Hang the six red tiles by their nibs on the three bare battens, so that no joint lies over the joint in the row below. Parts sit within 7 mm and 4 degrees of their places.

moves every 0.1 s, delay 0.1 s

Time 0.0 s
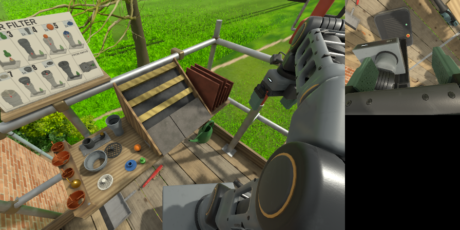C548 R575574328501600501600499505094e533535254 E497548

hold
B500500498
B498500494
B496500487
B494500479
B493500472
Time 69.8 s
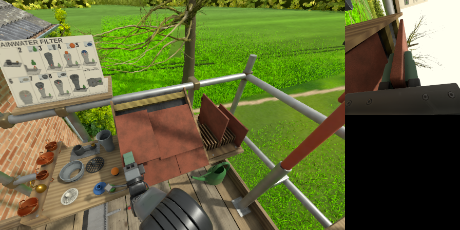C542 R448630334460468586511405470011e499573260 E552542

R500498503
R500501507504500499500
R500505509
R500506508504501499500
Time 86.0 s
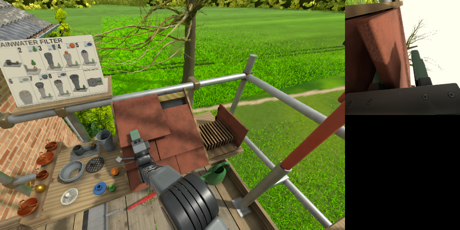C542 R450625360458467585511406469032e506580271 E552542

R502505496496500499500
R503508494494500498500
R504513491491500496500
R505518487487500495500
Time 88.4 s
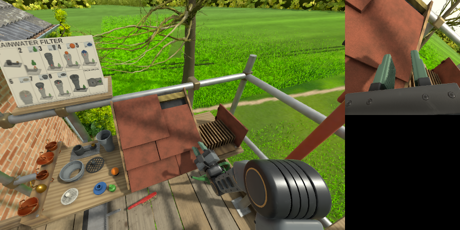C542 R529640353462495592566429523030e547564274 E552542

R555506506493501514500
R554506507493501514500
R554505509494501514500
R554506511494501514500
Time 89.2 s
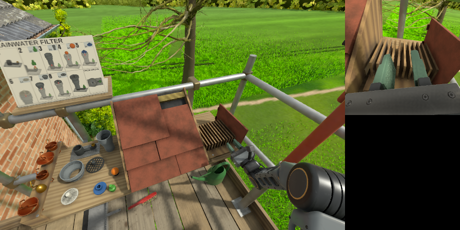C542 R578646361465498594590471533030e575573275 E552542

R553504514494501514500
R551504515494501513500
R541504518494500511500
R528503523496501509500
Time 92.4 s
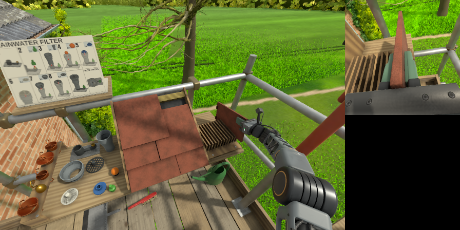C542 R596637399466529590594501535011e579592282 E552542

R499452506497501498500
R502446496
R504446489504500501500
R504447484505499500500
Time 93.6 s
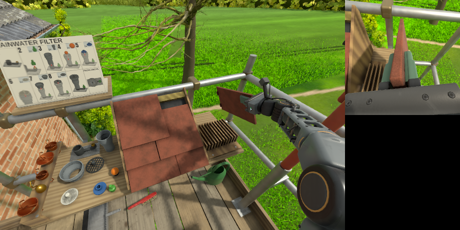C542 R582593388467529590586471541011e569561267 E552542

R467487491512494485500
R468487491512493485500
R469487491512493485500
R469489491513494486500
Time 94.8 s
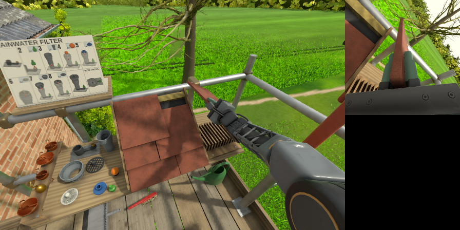C542 R537591378464500593544412518011e551549257 E552542

R459513494519500489500
R460515495520500489500
R459515495519500490500
R460514496519499490500
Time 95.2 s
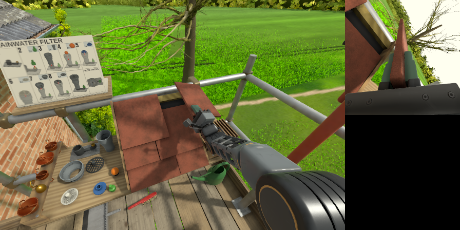C542 R522598376464486592533405498011e544553262 E552542

R462515497518500489500
R466522498517501489500
R471527499514502491500
R479523500510501493500
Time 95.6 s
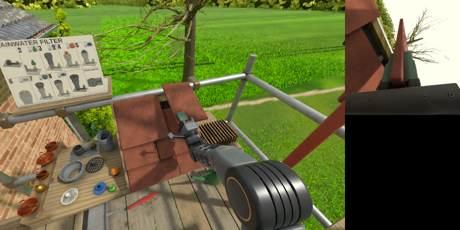C542 R504609375462470587517405475011e537562271 E552542

R486515500507501495500
R494505499
hold
R500496499504500499500
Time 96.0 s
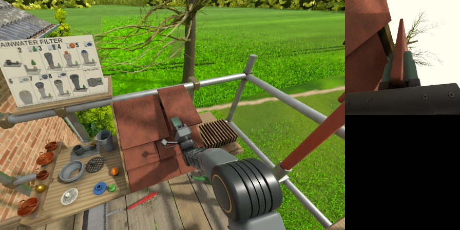C542 R499616375461468587512405470011e532569276 E552542

hold
hold
R498500503504500499500
R497504507504500498500
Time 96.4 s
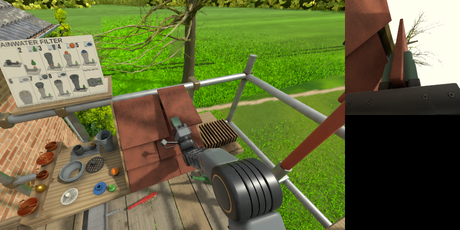C542 R499616375461468587511405470011e532569276 E552542

R496508508
R498507506
R501505504
R502503505
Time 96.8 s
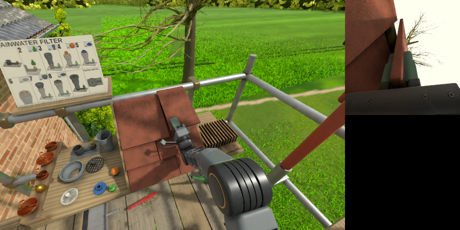C542 R498620378461469587510405470011e531573278 E552542

R501505505
R499507505
R498506501505500499500
R499504497
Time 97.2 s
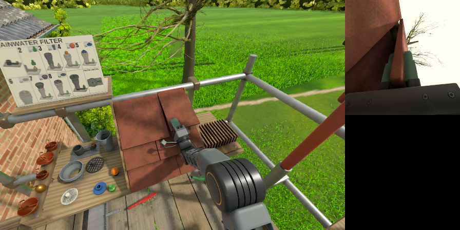C542 R498624381461469587510405470011e531577281 E552542

R501500495
R501499495
R501498497504500499500
hold
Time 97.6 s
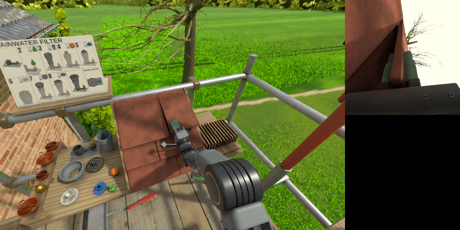C542 R498626379461468586510405469011e531578281 E552542

hold
hold
R501499497501500500519
hold
hold
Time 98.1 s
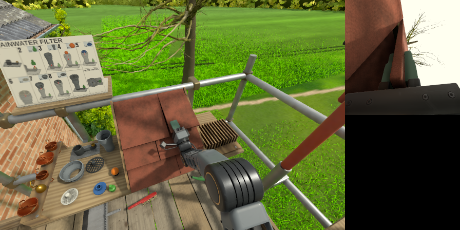C542 R498625379461468586511405470011e531578281 E552542

R501500498
hold
hold
hold
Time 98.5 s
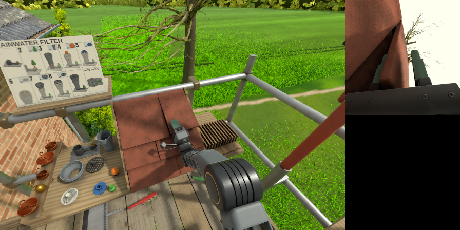C542 R498625379461466586510406468031e531578281 E552542

hold
R502504496497500498500
R503509493493500497500
R504514489489501496500
R505518486487501495500
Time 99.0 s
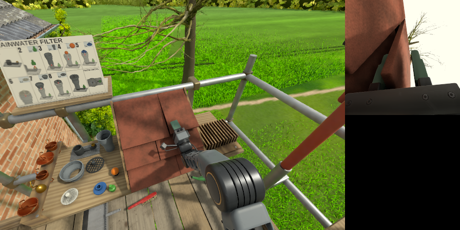C542 R498627378460470587509405471031e531577281 E552542

R506519484487500495500
R507518483489500495500
R507515482492500496500
R507510481494500498500
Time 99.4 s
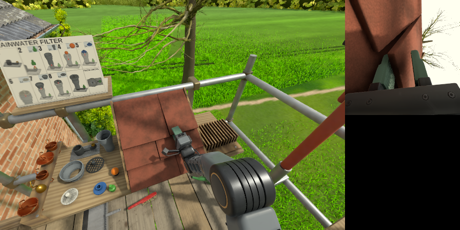C542 R501635372459488590502401488031e532572278 E552542

R509500477496501499500
R510489472498501499500
R511478470
R511470470
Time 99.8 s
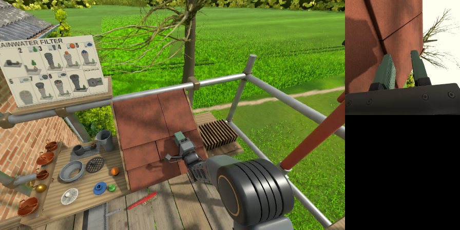C542 R504633362459493591500400492030e534566274 E552542

R511464471499500500500
R510462473
R508468479
R505477485
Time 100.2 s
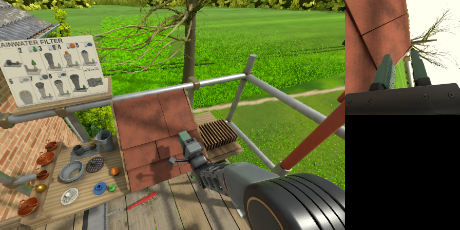C542 R509617351460493591500400493030e538552260 E552542

R502488493
R501496498
hold
R500500500
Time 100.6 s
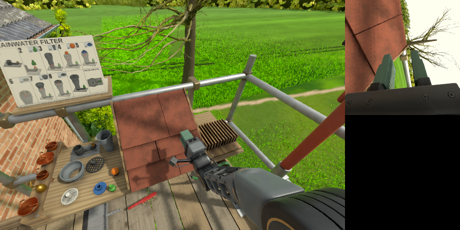C542 R510613348459494591500400493030e540547253 E552542

hold
hold
hold
hold
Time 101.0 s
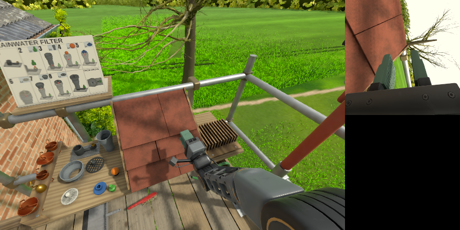C542 R510613348459494591500400493030e540547253 E552542

hold
hold
hold
hold
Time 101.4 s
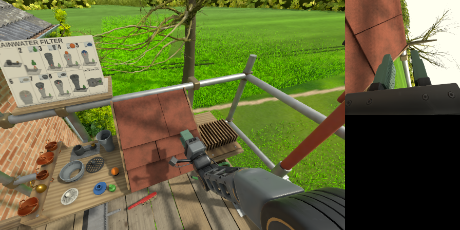C542 R510613348459494591500400493030e540547253 E552542

done
